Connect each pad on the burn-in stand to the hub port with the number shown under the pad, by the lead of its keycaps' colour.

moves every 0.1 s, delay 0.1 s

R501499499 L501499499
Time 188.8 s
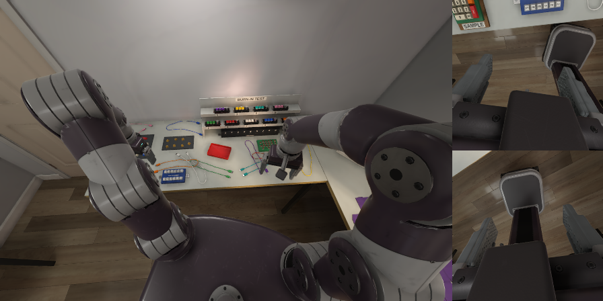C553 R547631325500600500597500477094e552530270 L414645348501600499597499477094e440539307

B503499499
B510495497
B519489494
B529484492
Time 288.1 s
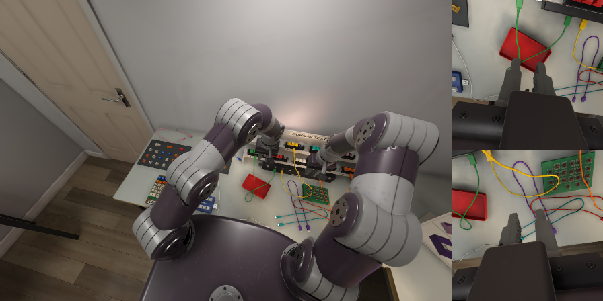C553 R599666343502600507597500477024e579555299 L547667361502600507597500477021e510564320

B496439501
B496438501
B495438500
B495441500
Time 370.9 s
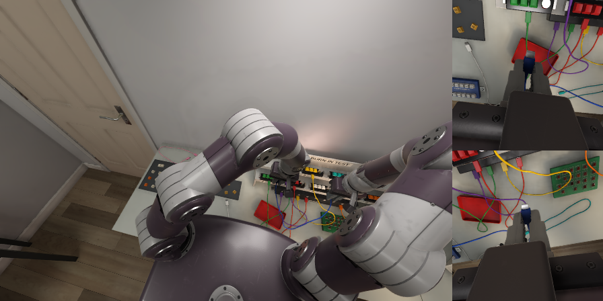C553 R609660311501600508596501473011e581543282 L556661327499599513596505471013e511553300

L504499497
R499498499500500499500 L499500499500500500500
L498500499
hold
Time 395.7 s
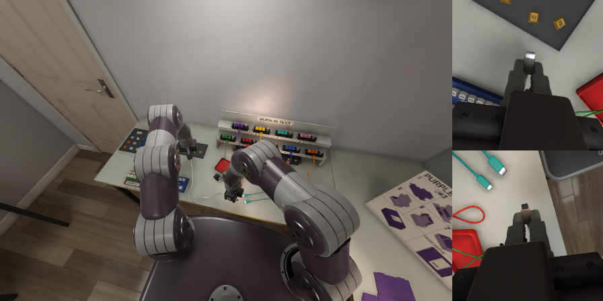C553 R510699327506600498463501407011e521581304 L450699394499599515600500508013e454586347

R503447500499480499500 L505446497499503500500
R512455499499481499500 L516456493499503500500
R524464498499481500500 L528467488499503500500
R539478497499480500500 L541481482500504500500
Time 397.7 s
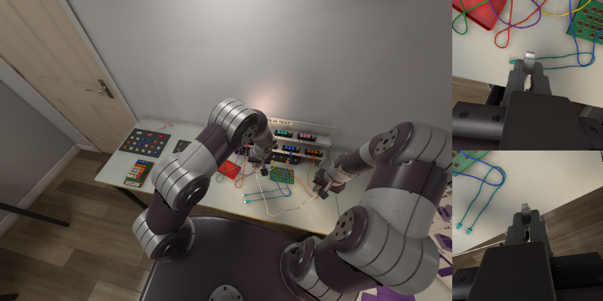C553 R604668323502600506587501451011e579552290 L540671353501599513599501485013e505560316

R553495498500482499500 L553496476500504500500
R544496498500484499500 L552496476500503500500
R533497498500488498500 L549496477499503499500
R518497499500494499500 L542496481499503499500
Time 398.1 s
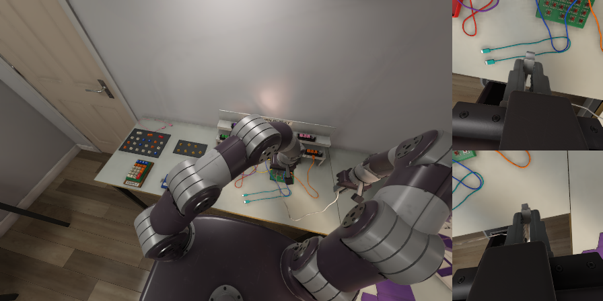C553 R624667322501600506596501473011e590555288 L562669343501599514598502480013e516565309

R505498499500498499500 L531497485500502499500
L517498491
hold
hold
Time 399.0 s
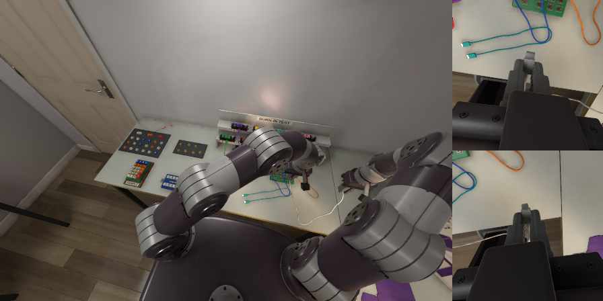C553 R627667322502600506597500477011e592556288 L574669338502599513597501477013e522570305

hold
hold
R499498500
hold
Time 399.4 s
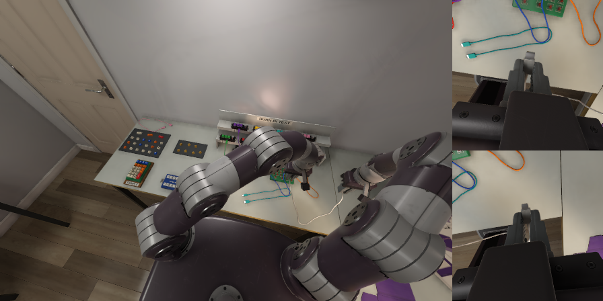C553 R627667322502600506597500477011e592556288 L574669338502599513597501477013e522570305

hold
R499499499
hold
B504500500
B514501500
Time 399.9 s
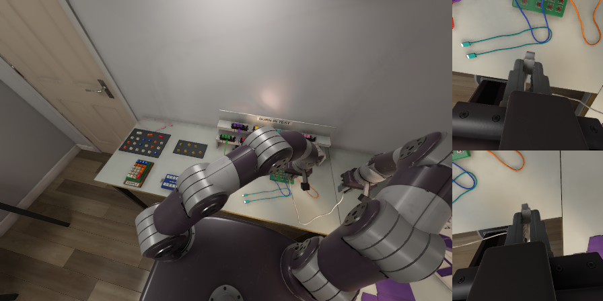C553 R627667322502600506597500477011e592556288 L574669338502599513597501477013e522570305

B528501500
B541502499
B550502499
B553503500
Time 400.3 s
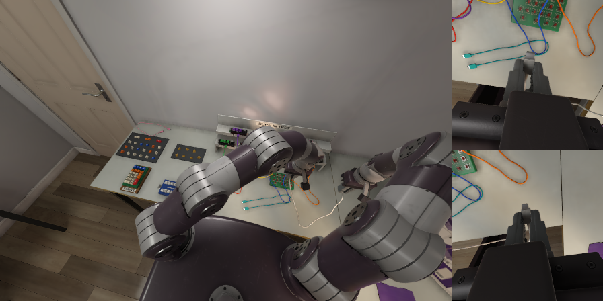C553 R627666323502600507597500477011e592556287 L574668339502599514597501477013e522571305

B551503500
B543502500
B531501500
B516501500
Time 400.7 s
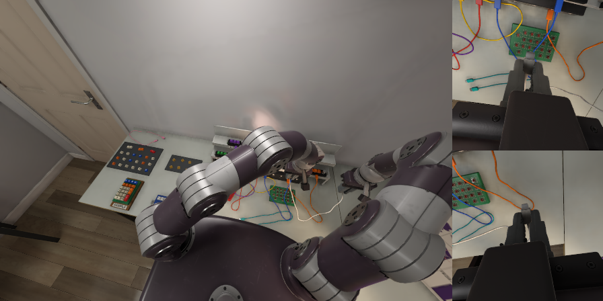C554 R627667321502600506597499477011e592556284 L574669337502599513597501477013e522570301

hold
hold
hold
hold
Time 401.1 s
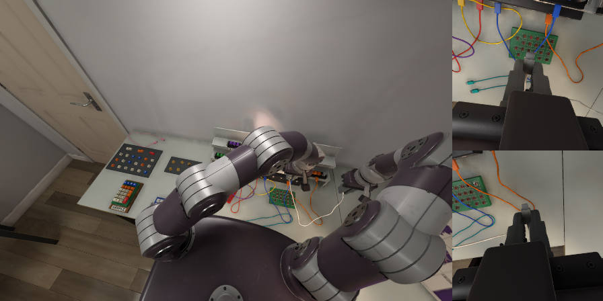C553 R627666322502600507597500477011e592556288 L574668338502599514597501477013e522570305

hold
hold
hold
hold
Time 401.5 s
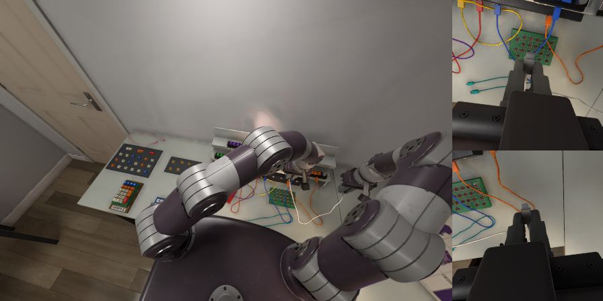C553 R627667322502600506597500477011e592556287 L574669338502599513597501477013e522571305

hold
hold
hold
hold
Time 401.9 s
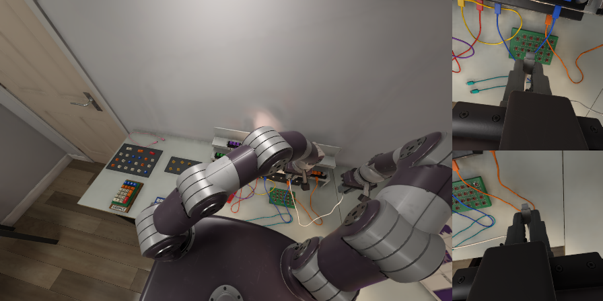C553 R627667322502600506597500477011e592556288 L574669338502599513597501477013e522570305

hold
hold
hold
hold
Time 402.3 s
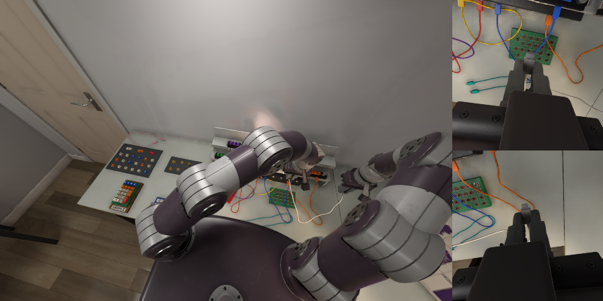C553 R627667322502600506597500477011e592556288 L574669338502599513597501477013e522570305

R499499500
hold
hold
hold
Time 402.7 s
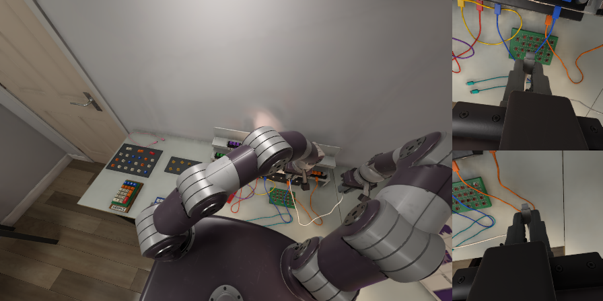C553 R627667322502600506597500477011e592556288 L574669338502599513597501477013e522570305

hold
hold
L499511501
L500524503
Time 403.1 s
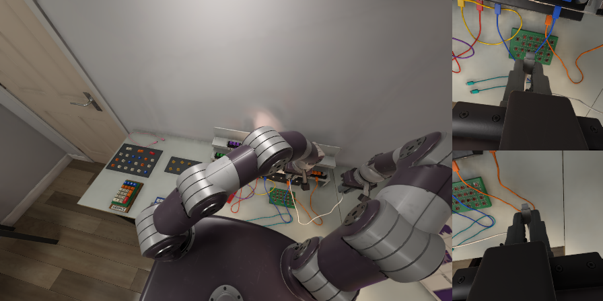C553 R627667322502600506597500477011e592556288 L574669338503599513597501477013e522570305

L500537504
L500544505
L501549505
L501551505
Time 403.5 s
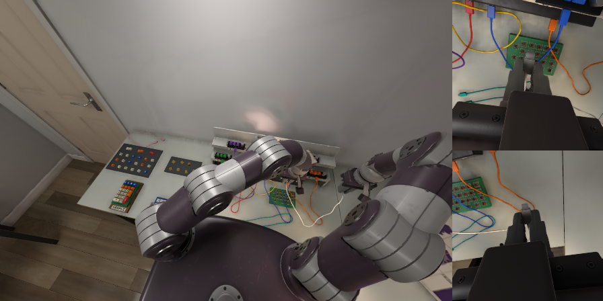C553 R627667322502600506597499477011e592556288 L574686340502599513597501478013e526581308

L501550506
L501547507
L501540509
L501531511
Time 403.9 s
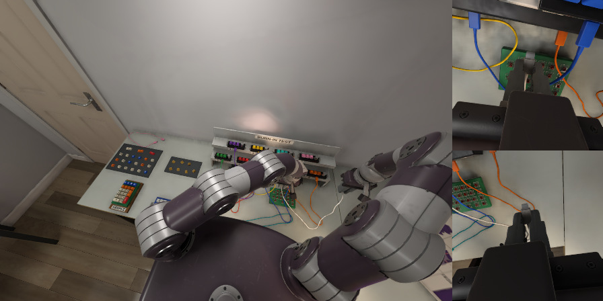C553 R627667322502600506597499477011e592556288 L575707343501599513597501477013e529601311

L501520510
L501511508
L500504504
hold
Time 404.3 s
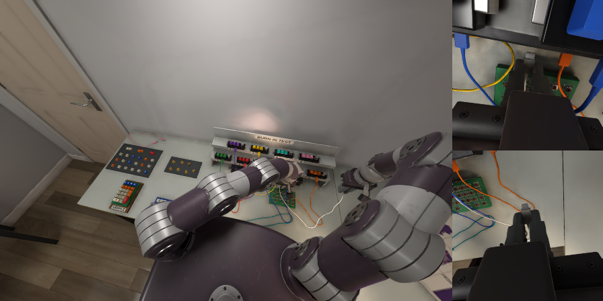C553 R627667322502600506597500477011e592556287 L576715347502599513597501477013e528613313

hold
hold
hold
hold
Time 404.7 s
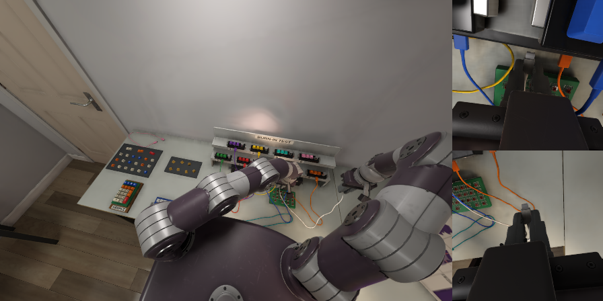C553 R627667322502600506597500477011e592556288 L576715347502599513597501477013e528614313

L501498502
L502498505499500500500
L501499505
L500499504
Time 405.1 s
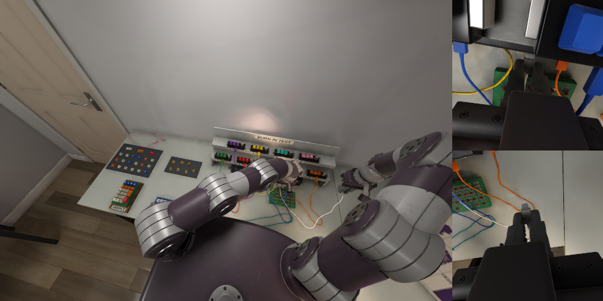C553 R627667322502600506597500477011e592556288 L577715349502599512597501477013e528615314

L499499503
L500498504
L500499505
L500499508501500500500
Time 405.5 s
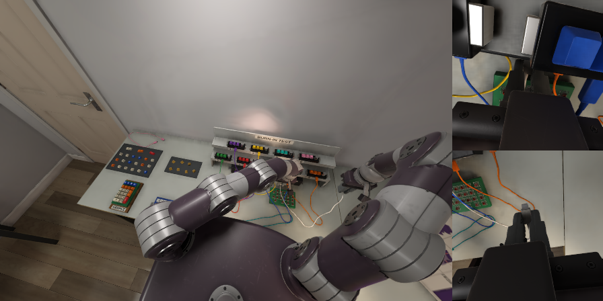C553 R627667322502600506597500477011e592556288 L578715351502599512597501477013e527618314

L501499510502500499500
L501499512
L502499513503500499500
L503500517504499499500
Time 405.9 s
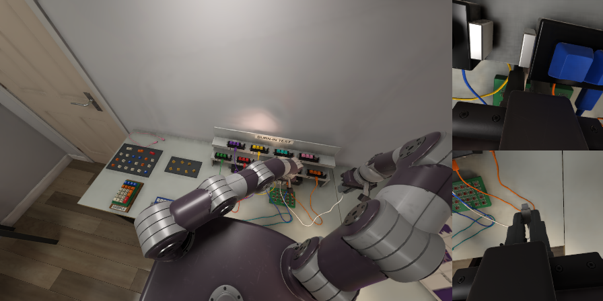C553 R627666323502600507597500477011e592556289 L578715354502599512597501477013e527621316

hold
L503500516
L502500510503499498500
L500499503502499498500
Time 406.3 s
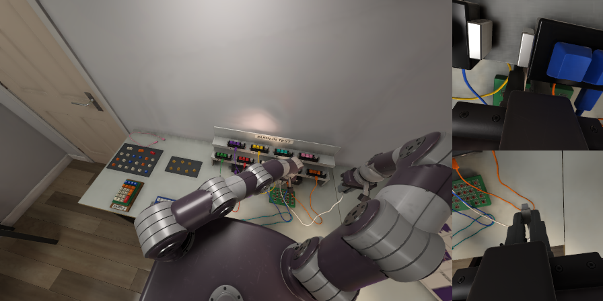C553 R627666324502600507597499477011e593557290 L579715355501599512597502477013e527625317

L499499500501499499500
L498499498
L498499498500500500500
hold
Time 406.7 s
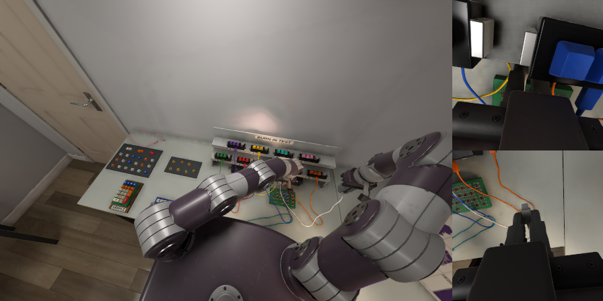C553 R627667322502600506597500477011e592556288 L578715352502599513597501478013e527619314

hold
hold
hold
L499498499500500500510
hold
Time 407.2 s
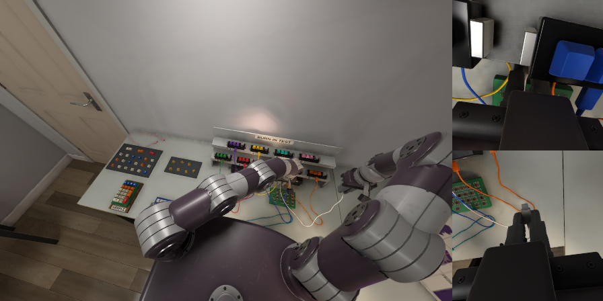C553 R627667322502600506597500477011e592556287 L578715352502599513597501477013e527619314

hold
hold
L499498499
L498491496
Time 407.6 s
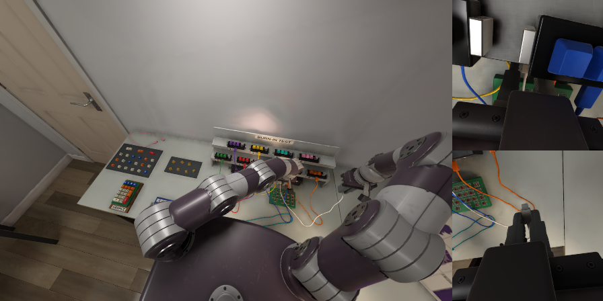C553 R627667322502600506597500477011e592556288 L578715352502599513597501477023e527619315

L497482492
L497468489
L496456487
L496447486
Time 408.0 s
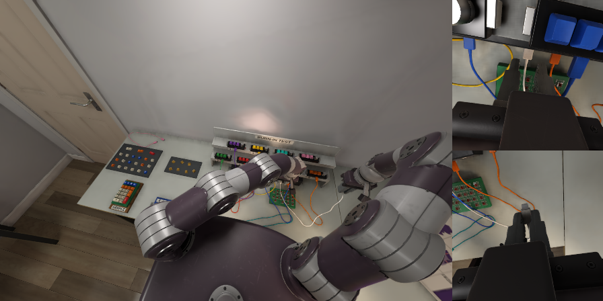C553 R627667322502600506597500477011e592556287 L577705349503599513597500477023e528608314

R497499500 L495444486
R487499503 L494445487
R475499507 L490447488
R463498512 L478458492
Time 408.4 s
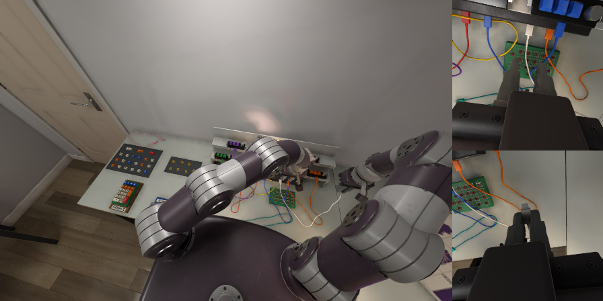C553 R623667323502600506597499477011e591556288 L575683343503599513597500477023e526585310

R454498515 L466471496
R450499516 L453483501498500501500
R449499516 L445491504
R449499517 L441495505498500501500
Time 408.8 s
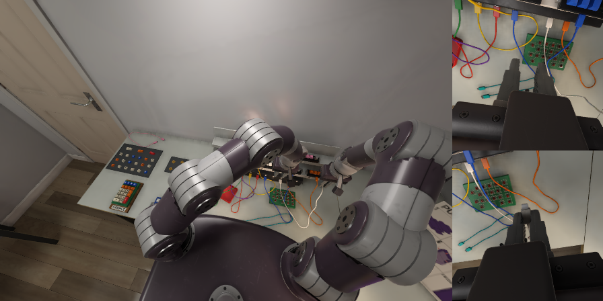C553 R605667330503600506597499477011e582553292 L560672343503599512597500477023e518568309

R449499517 L440495505
R449500516 L440495505498500501500
R448499517 L440496505
R448499517 L440496506499499501500
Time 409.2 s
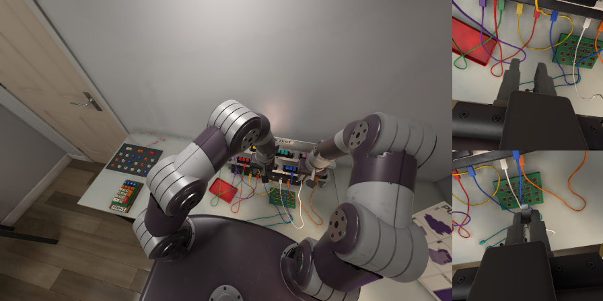C553 R584667338503600506597499477011e570552296 L536670345503600510597499477023e505558312

R449500517 L440496506499499501500
R452503517 L440496505499500502500
R457508517 L443496505499500502500
R468518516 L451496504
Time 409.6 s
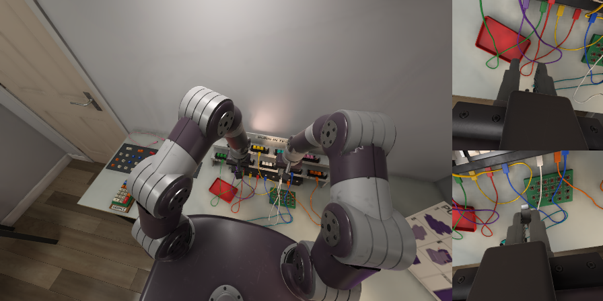C553 R564668345503600506597499477011e559553301 L512668348502600508597500477023e492552314

R481530514 L463497504499500501500
R493540513 L479498502
R500545513
R504540513
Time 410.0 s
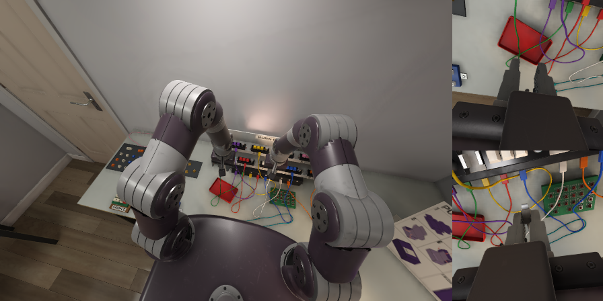C553 R557682352502600506597499477011e555564310 L499668349502600507597500477023e483549316

R504533512
R503522511
R503512508
R502505504
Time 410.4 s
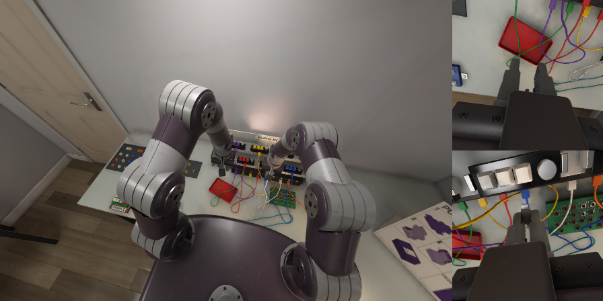C553 R557694357502600506597500477011e555576317 L499668349501600507597500477023e483549316

hold
hold
hold
hold
R499499504
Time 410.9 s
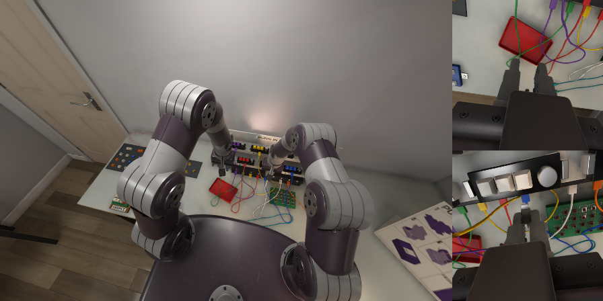C553 R558695358502600507597500477011e556578318 L499668349501600507597500477023e483549316

R499499508501500500500
R499500507
R500499504
R501499503
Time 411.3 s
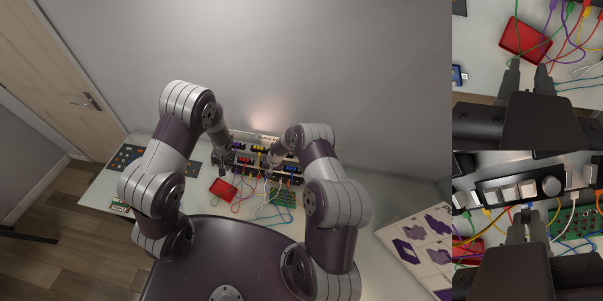C553 R558695360502600507597500477011e556579319 L499668349501600507597500477023e483549316

R501499503
R501499505501500500500
R502499507
R502499509
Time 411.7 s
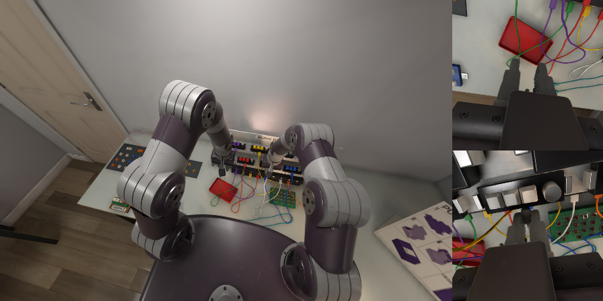C553 R558695362502600507597500477011e556580320 L499668350501600507597500477023e483549316

R502499510502500499500
R503499512503501499500
R503500515504501500500
hold
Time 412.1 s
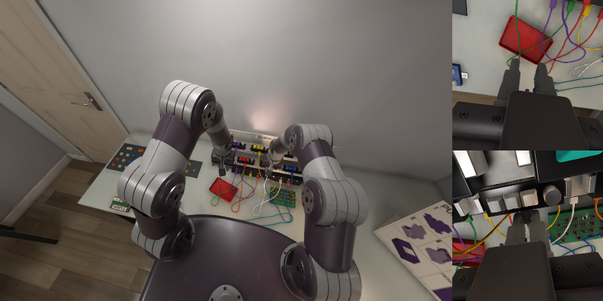C553 R559695364502600507597500477011e557581322 L499667350501600507597500477023e484549318

R503500514
R502499509503500499500
R501499503502500500500
R500499500501501500500
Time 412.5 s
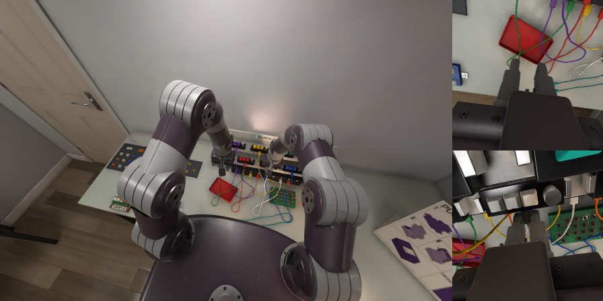C553 R559695364502600507597500477011e557581321 L499667350501600507597500477023e483549317

R499499497
hold
R499499497500500500500
hold
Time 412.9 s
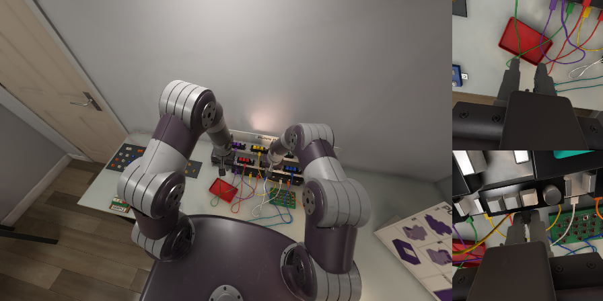C553 R558695362502600508597500476011e556580319 L499668349501600507597500477023e483549316

hold
R499499498
R499499499500500500510
hold
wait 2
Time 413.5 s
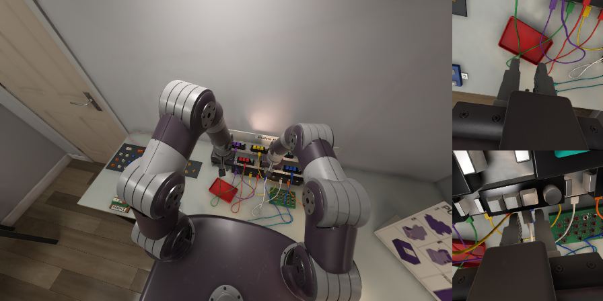C553 R558695362502600508597500476021e556580319 L499668349501600507597500477023e483549316

R500498499
R500492495
R498483490
R496471484
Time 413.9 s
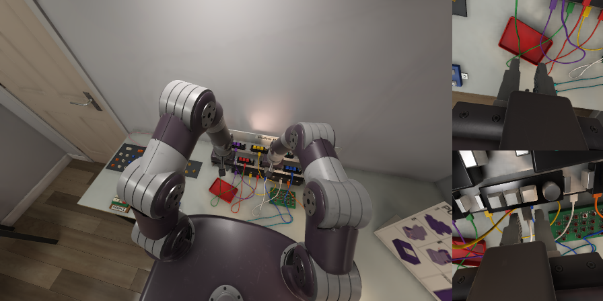C553 R558693361502600508597500476021e556579319 L499668349501600507597500477023e483549315

R495461480
R495455476
R494455474
R494463475
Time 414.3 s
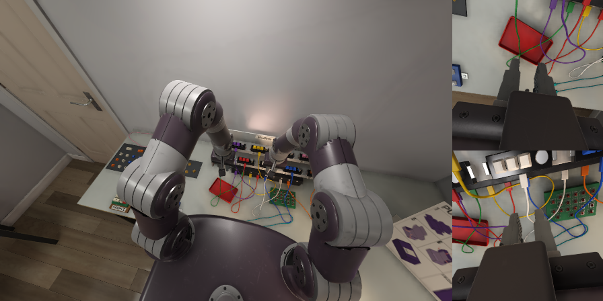C553 R556677353502600509597500476021e554564310 L499668349501600507597500477023e483549316

R495472478
R497485486
R499495495
hold
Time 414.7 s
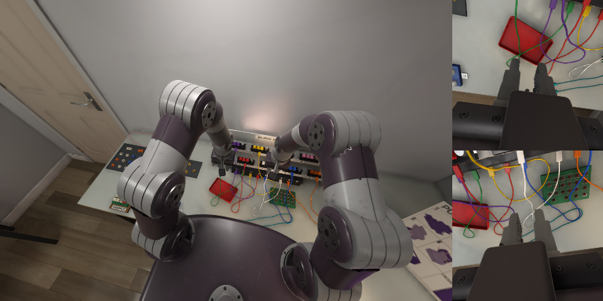C553 R554667346502600509597500476021e553553301 L499668350501600507597500477023e483549316

hold
hold
B501504501
B504511502
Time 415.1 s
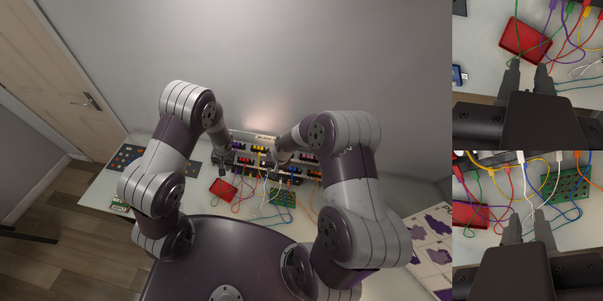C553 R554667346502600508597500476021e553553301 L499668350501600507597500477023e483549316

B507520504
B511528506
B513535507
B515542508
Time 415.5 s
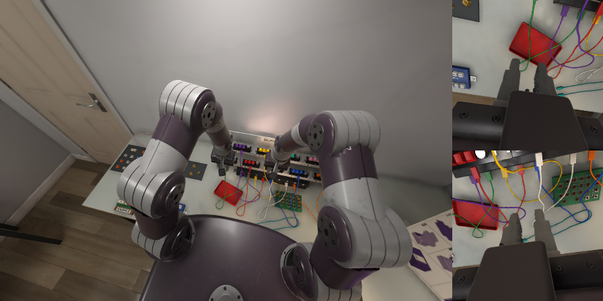C553 R554667346502600508597500476021e554553300 L499667350501600507597501477023e484549316

R499499499 B517549510
B520554511
B521558512
B522562513
